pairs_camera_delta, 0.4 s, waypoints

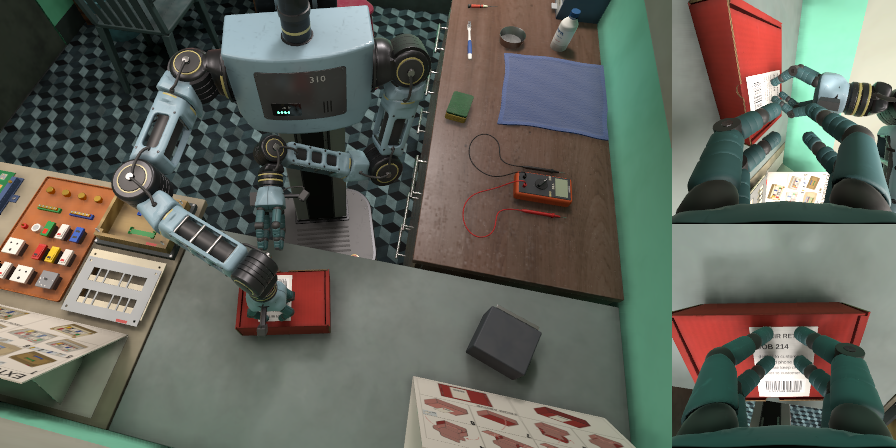R -144 199 976, 3 49 87, -100 3 2, 21, tips 19 -18 131, 19 18 131, -19 19 131, -19 -18 131. L -150 47 981, 3 100 -8, -2 -8 -100, 24, tips 18 29 131, 19 -11 131, -19 -11 131, -19 30 132. Base. Camera 1834, -3 -47 -88

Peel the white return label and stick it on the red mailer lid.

R: position x=-1 y=-8 z=-4 rotation rx=+0.8 ry=-0.1 rz=+0.3 grip=+3 thumb thumb_x=+0 thumb_y=-1 thumb_z=+0 index index_x=+0 index_y=+1 index_z=+2 middle middle_x=+0 middle_y=+0 middle_z=+1 ring ring_x=+0 ring_y=+0 ring_z=+0 | L: position x=+0 y=+2 z=+0 rotation rx=+0.0 ry=+0.1 rz=-0.1 thumb thumb_x=+0 thumb_y=+0 thumb_z=+0 index index_x=+0 index_y=+0 index_z=+0 middle middle_x=+0 middle_y=+1 middle_z=+0 ring ring_x=+0 ring_y=+0 ring_z=+0 | base forward=+1 left=+0 turn_left=+0.0
